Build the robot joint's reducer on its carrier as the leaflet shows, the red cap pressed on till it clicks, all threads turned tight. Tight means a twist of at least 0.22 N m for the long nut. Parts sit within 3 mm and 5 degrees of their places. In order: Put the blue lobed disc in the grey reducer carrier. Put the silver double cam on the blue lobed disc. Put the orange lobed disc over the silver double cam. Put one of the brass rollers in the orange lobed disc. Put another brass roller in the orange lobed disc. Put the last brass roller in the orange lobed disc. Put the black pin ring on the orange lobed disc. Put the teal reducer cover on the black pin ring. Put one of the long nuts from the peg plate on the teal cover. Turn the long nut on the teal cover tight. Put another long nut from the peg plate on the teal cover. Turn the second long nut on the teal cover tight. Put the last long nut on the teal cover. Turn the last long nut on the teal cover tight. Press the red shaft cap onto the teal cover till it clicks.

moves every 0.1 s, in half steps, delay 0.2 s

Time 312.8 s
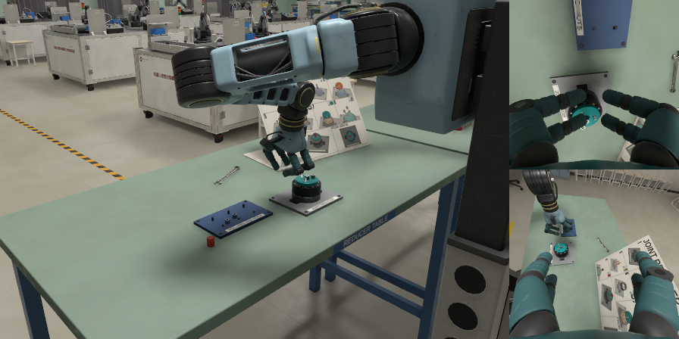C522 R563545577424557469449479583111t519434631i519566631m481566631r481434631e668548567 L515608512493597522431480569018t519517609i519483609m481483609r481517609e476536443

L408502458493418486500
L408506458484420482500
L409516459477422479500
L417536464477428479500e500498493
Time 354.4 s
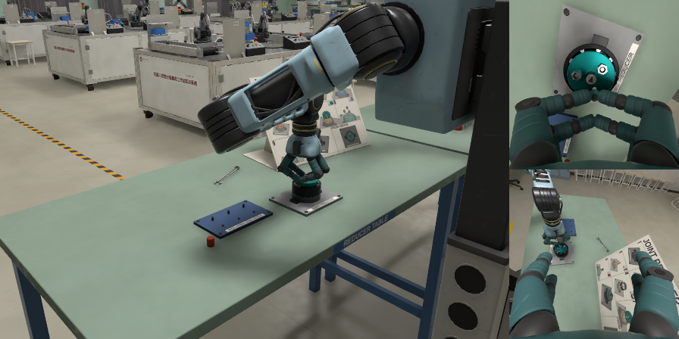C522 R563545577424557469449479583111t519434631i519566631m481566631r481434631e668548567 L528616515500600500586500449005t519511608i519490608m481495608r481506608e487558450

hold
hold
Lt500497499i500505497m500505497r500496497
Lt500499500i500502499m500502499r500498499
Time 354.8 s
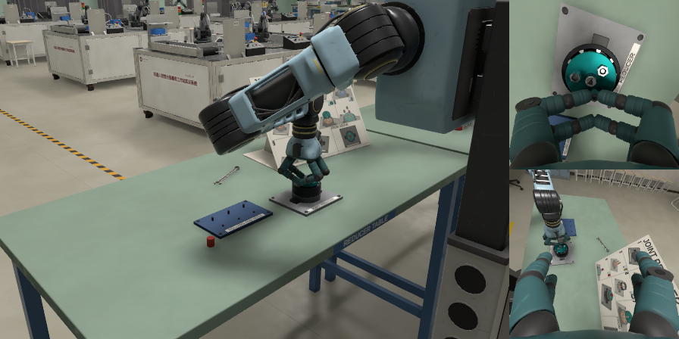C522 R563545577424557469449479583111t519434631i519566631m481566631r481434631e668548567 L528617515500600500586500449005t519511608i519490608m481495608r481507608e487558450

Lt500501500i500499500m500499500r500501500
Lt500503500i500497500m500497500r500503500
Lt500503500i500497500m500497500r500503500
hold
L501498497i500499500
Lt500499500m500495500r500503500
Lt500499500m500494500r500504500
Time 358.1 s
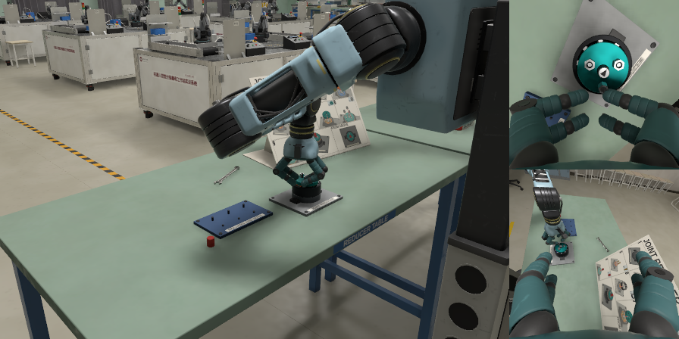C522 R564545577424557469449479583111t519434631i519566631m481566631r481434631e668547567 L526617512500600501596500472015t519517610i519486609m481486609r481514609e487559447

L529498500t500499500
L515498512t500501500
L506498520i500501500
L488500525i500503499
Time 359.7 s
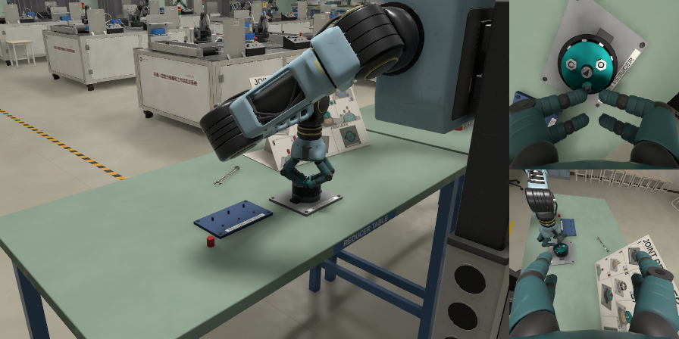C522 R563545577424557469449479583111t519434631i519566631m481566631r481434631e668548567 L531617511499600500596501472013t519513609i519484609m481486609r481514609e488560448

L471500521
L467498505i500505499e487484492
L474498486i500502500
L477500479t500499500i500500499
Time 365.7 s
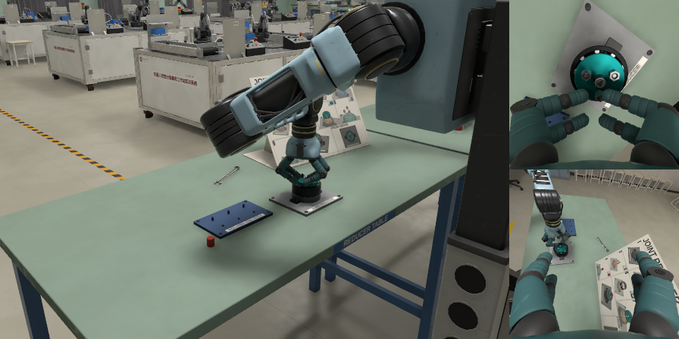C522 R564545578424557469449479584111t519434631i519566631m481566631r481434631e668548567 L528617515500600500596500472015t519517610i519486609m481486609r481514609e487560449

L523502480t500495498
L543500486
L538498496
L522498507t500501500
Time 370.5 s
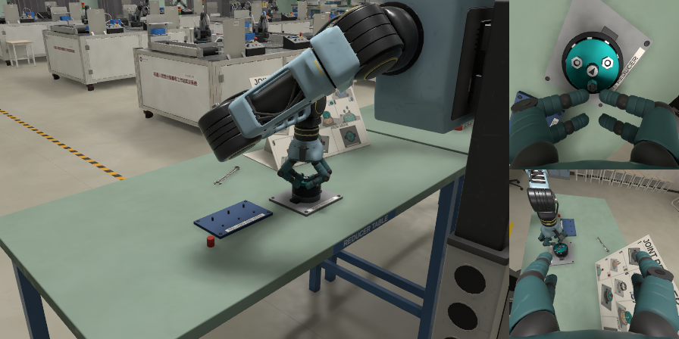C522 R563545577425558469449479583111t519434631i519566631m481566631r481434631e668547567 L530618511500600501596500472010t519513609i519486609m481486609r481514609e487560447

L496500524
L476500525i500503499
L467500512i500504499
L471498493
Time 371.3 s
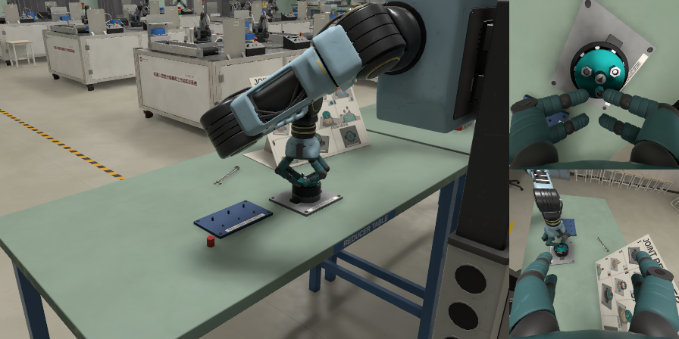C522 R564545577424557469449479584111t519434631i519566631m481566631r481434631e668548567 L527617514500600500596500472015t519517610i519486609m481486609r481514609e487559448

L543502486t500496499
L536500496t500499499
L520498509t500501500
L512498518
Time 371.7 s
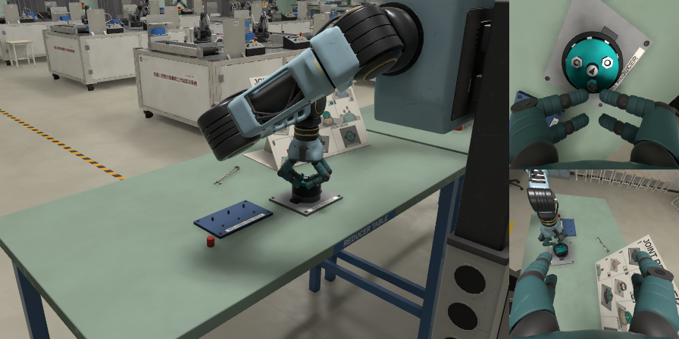C522 R563545577425558469449479583111t519434631i519566631m481566631r481434631e668548567 L530617511500600501596500472011t519513609i519486609m481486609r481514609e487560447

L506498520500492500500
L495498515500482500500
L494496506500472500500i500504498
L497494499500466500500i500504498
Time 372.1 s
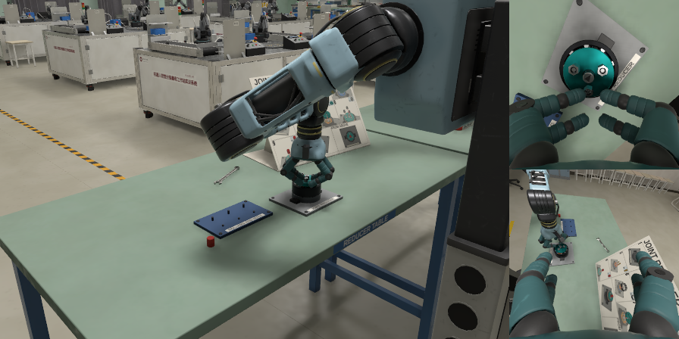C522 R563545577425558469449479583111t519434631i519566631m481566631r481434631e668548567 L531617513500600501597500475016t519514609i519483611m481486609r481514609e488561450

L499494496500470500500i500503498
Li500501499
Li500499500
hold
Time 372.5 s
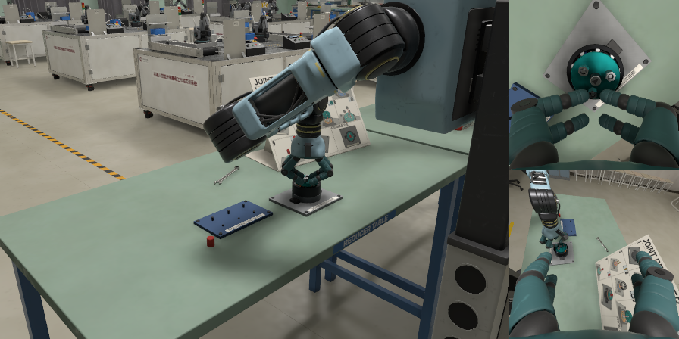C522 R564545577424557469449479584111t519434631i519566631m481566631r481434631e668548567 L530617514500600500600500490012t519514609i519486609m481486609r481514609e489562449

hold
hold
Lt500495500i500505500m500505500r500495500
hold
Lt500495500m500505500r500495500
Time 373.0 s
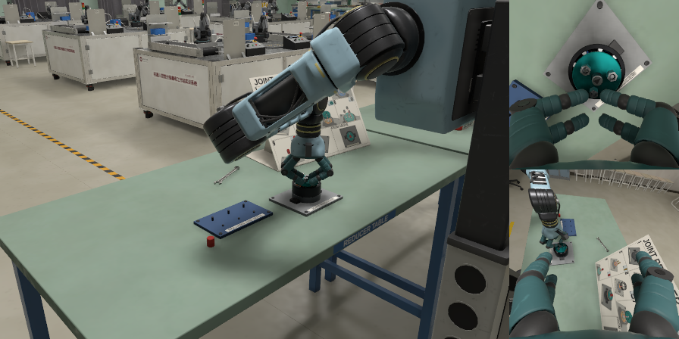C522 R563545577424557469449479583111t519434631i519566631m481566631r481434631e668548567 L530616514500600500600500494013t519514609i519486609m481486609r481514609e489562449

Lt500495500i500505500m500505500r500495500
Lt500501500i500499500m500505500r500495500
Lt500498498i500504497m500504497r500496497
Lr500498497
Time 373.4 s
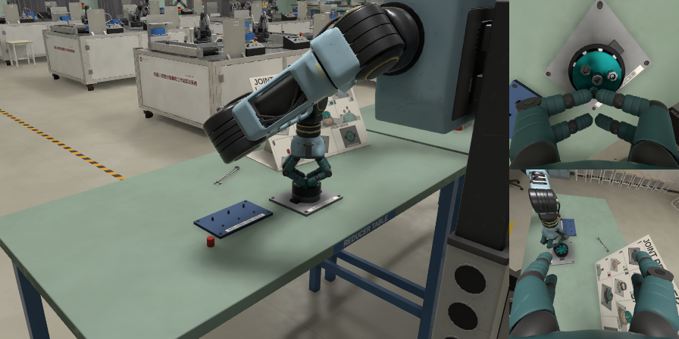C522 R563545577424557469449479583111t519434631i519566631m481566631r481434631e668548567 L530616514500600500600500494002t519509609i519490609m481491609r481508609e489562449

Lt500497499i500504498m500503497r500497497
Lt500497499i500504498
Li500505498m500504498r500496498
Lt500497498i500506497m500504497r500496497
Lt500496498m500505497r500495497
Lt500496497i500507495m500505496
hold
Lt500495497i500508495m500506496r500494496
Li500509494m500507495r500493495
Lt500494496m500507494
Li500510493m500508494r500493494
hold
Lt500493495i500511492m500509493r500492493
hold
Lt500492494i500512491m500510492r500491493
hold
Li500513490m500511491r500490492
hold
Lt500491493i500514489m500511490r500489491
hold
Lt500490492i500515487m500512489r500488489
hold
Li500516486m500513488r500487488
hold
Lt500489491i500517485m500514487r500486488
hold
Lt500488490i500518484m500515486r500485487
hold
Li500519483m500516485r500485486
Lt500487489i500519482m500516484r500484485
hold
Lt500487488i500520481m500517483r500484484
L499500498500504500500
L498500497500512500500t500486488i500521480m500518482r500483483
L496500498500520500500
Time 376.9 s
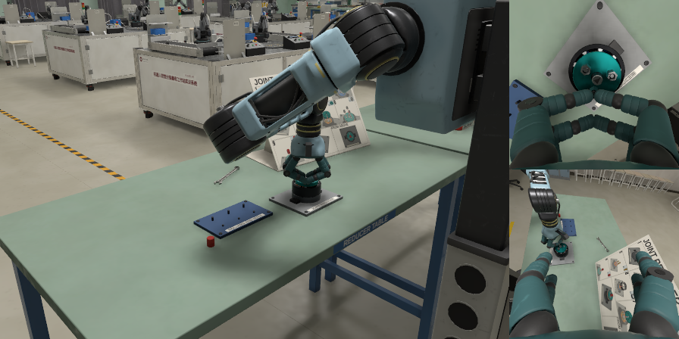C522 R563545577424557469449479583111t519434631i519566631m481566631r481434631e668548567 L530616514500600500600500494000t519508608i519491608m481495607r481505607e489562449

L496500498500526500500t500485487i500521478m500518481r500482482
L496500498500526500500
L494500499500526500500t500485485i500522476m500519479r500482480
L494500499500526500500
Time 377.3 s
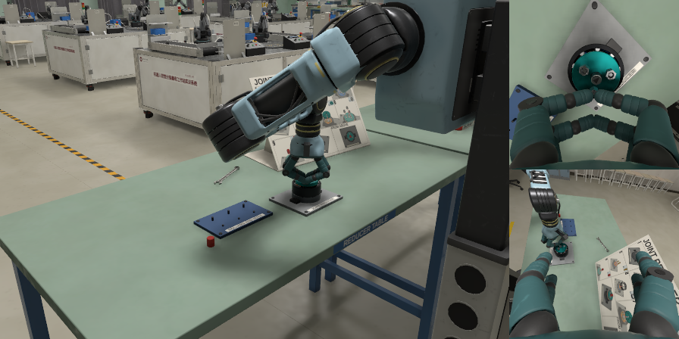C522 R563545577424557469449479583111t519434631i519566631m481566631r481434631e668548567 L530616514500600500599500485000t519508609i519491609m481495607r481505607e489561449

L494500499500528500500i500522475r500481479
L494500499500528500500
L494500499500528500500e492486505
L497500499500522500500
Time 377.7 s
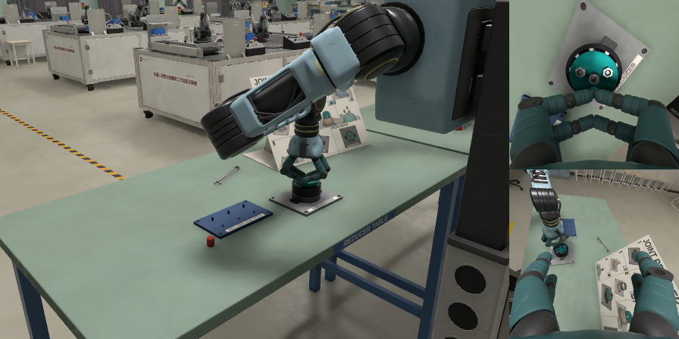C522 R563545577424557469449479583111t519434631i519566631m481566631r481434631e668548567 L529616514500600500596500472000t519508609i519491609m481495607r481504607e488560449

hold
hold
hold
hold
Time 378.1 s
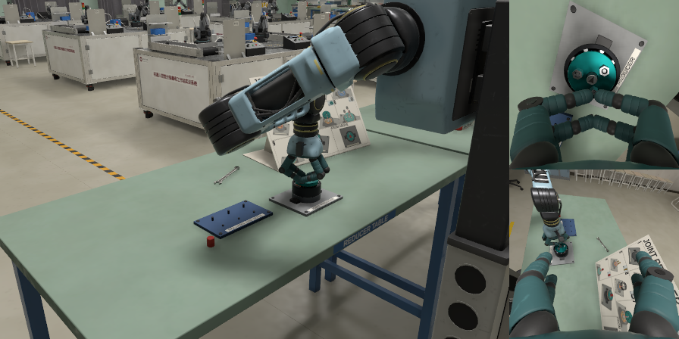C522 R563545577424557469449479583111t519434631i519566631m481566631r481434631e668548567 L529616514500600500591500458000t519508609i519491609m481495607r481504607e487558450

Lt500488489i500518483m500515485r500485486
Lt500496497i500506496m500505496r500495496
Lt500501500i500499500m500499500r500501500
Lt500504500i500496500m500497500r500503500
Lt500506500i500494500m500494500r500506500
Lt500506500i500493500m500493500r500507500
Li500497500m500494501r500506501
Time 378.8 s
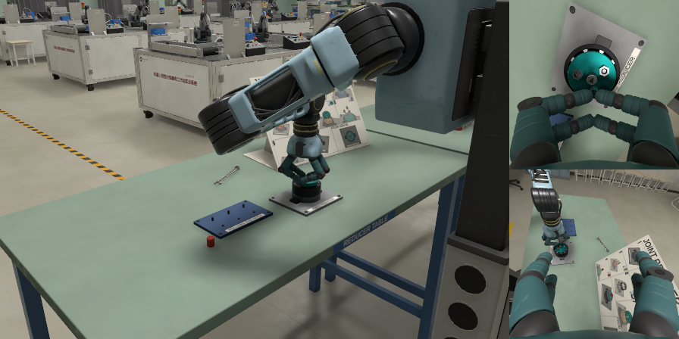C522 R563545577424557469449479583111t519434631i519566631m481566631r481434631e668548567 L529616514500600500591500458003t519509609i519490608m481493608r481507608e487558450

Lm500496501r500504501
hold
Lr500502501
hold
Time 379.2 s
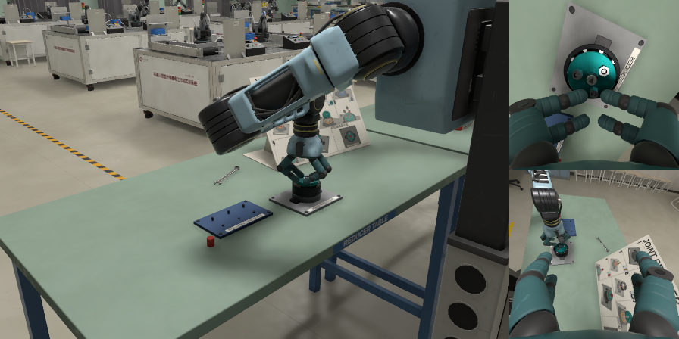C522 R563545577424557469449479583111t519434631i519566631m481566631r481434631e668548567 L529616514500600500590500457014t519515609i519485609m481486609r481514608e487558450

hold
L493478490503498501500t500507500i500493500m500492500r500507500
L481458479506494501500
L454450451512488504500m500494500r500506500
L426460424520480506500
L403478399530472514500
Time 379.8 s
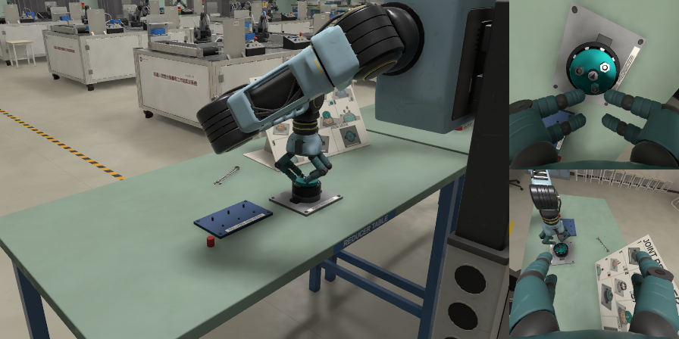C522 R563545577424557468449479583111t519434631i519566631m481566631r481434631e668548567 L528613513500600502591501458023t519520609i519481609m481480609r481519609e486557449

L391490385535466518500
L391496380526462519500
L389496381514460515500
L388498384500458507500
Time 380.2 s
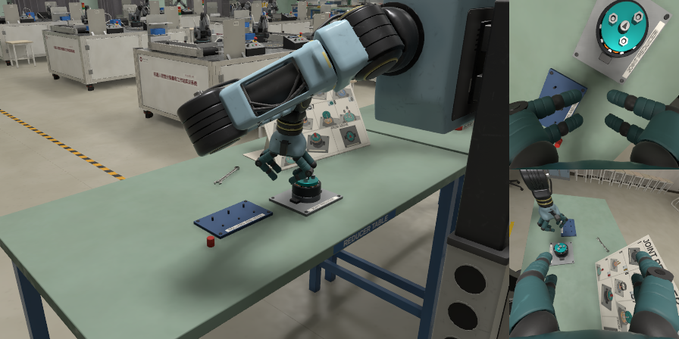C522 R563545577424557468449479583111t519434631i519566631m481566631r481434631e668548567 L513609500492598516595512473028t519522609i519478609m481478609r481522609e481549424

L385500386492458498500
L385504386489460483500
L387512390490464473500
L400530403494470473500
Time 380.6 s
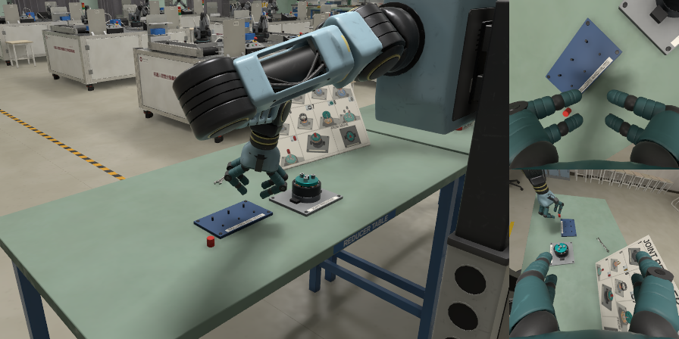C522 R563545577424557468449479583111t519434631i519566631m481566631r481434631e668548567 L494608480483597518598518496028t519522609i519478609m481478609r481522609e486533400

L421548423499476477500
L448554450500484486500
L473550473503488493500
L491532489502494499500
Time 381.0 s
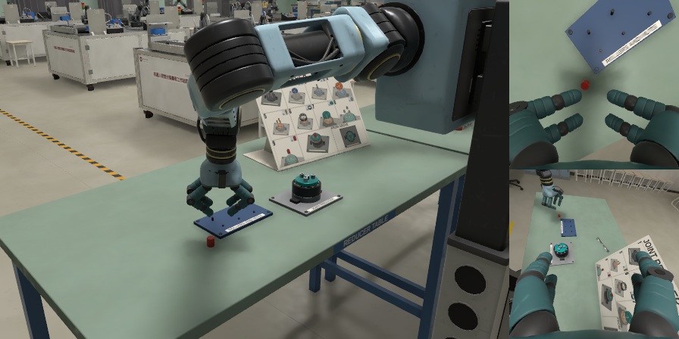C522 R563545577424557469449479583111t519434631i519566631m481566631r481434631e668548567 L478613464495599512599503514028t519522609i519478609m481478609r481522609e491522391

hold
hold
hold
L502500499
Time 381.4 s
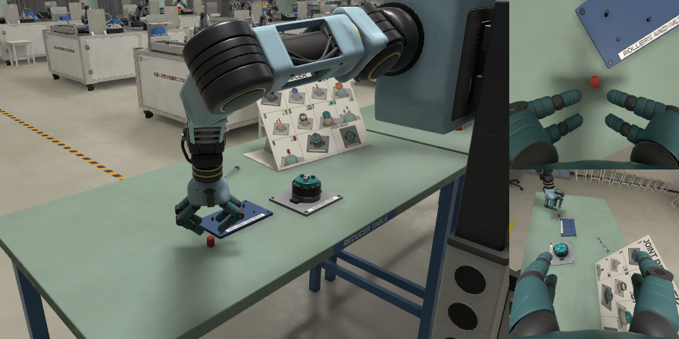C522 R563545577424558469449479583111t519434631i519566631m481566631r481434631e668548567 L474619460498599512598500519028t519522609i519478609m481478609r481522609e491523391

hold
hold
L504514502
L503530505
L504548507
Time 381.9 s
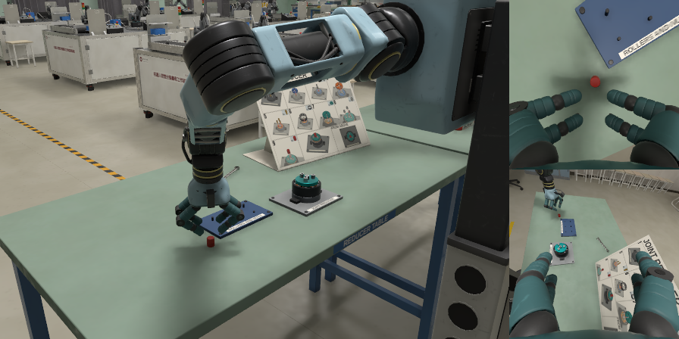C522 R563545577424558469449479583111t519434631i519566631m481566631r481434631e668548567 L474620460498599512598500519028t519522609i519478609m481478609r481522609e491523391

L503558505
L504554502
L503542501
hold
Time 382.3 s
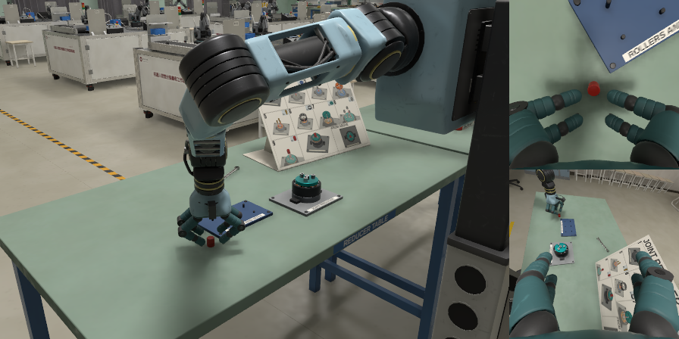C522 R563545577425558469449479583111t519434631i519566631m481566631r481434631e668548567 L475628462498599512598500519028t519522609i519478609m481478609r481522609e489528394

L502510499
hold
hold
hold
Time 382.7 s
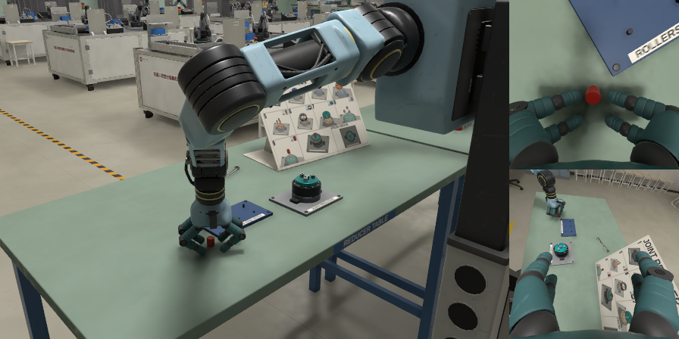C522 R563545577424558469449479583111t519434631i519566631m481566631r481434631e668548567 L475632462498599512598500519028t519522609i519478609m481478609r481522609e488531395

L500498500498500501500t500495500i500505500m500505500r500495500
hold
Lt500495500m500505500r500495500
Lt500495500i500505500m500505500r500495500
Lt500496500i500505500m500505500r500495500
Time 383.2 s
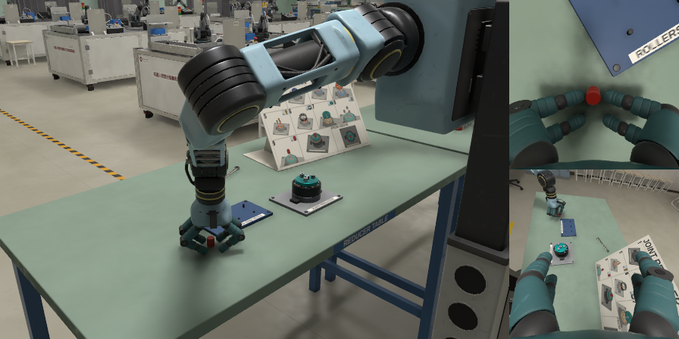C522 R563545577424558469449479583111t519434631i519566631m481566631r481434631e668548567 L475632462497599512598500519021t519518609i519481609m481481609r481519609e488531395

Lt500495500m500505500r500495500
Lt500501500i500499500m500505500r500495500
Lm500505500r500495500
Lm500505500r500495500
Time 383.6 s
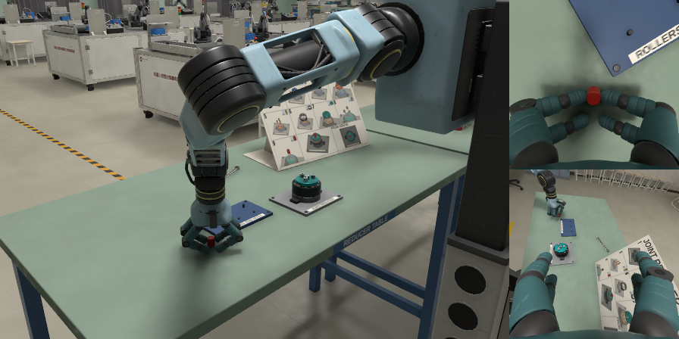C522 R563545577424558469449479583111t519434631i519566631m481566631r481434631e668548567 L475632462497599512598500519013t519514609i519485609m481487609r481513609e488531395

Lm500505500r500495500
Lm500505500r500495500
Lt500497499i500504498m500502498r500498498
Lt500493496i500511494m500508493r500493493
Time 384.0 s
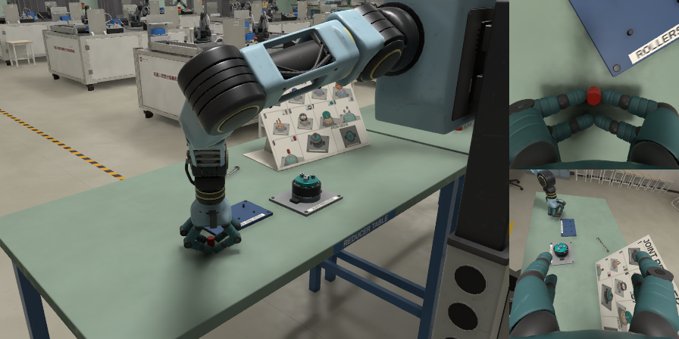C522 R563545577424558469449479583111t519434631i519566631m481566631r481434631e668548567 L475632462497599511598500519016t519516609i519484609m481493609r481507609e488531395

Lt500490493i500515489m500512488r500488488
Lt500490493i500515489m500513489r500487489
hold
Lt500492495i500512492m500510492r500490492
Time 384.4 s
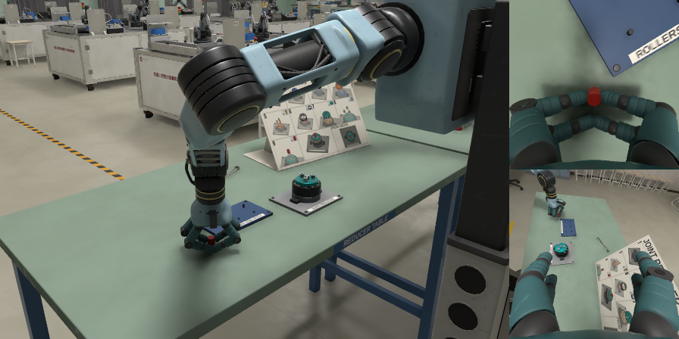C522 R563545577424558469449479583111t519434631i519566631m481566631r481434631e668548567 L475632462497599511598500519011t519513608i519486608m481495607r481505607e488531395

Lt500495498i500508496m500506496r500494496
Lt500497499i500506497m500504498r500496498
Lm500505497r500495497
Li500507496
